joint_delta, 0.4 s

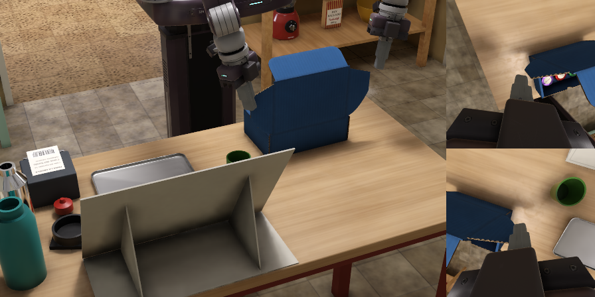R joints -2 26 53 56 21 42 -40, 534 -121 192, 9 24 -97, 45 -88 -17, 0. L joints 16 33 25 83 24 39 -59, 511 259 214, 11 -23 -97, -41 -90 17, 0. Torso joints 789. Base. Camera 1811 -703 963, -78 31 -54, 38 92 -2

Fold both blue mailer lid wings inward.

R500500500500501499499501 L491559491446504506489501 B500500500
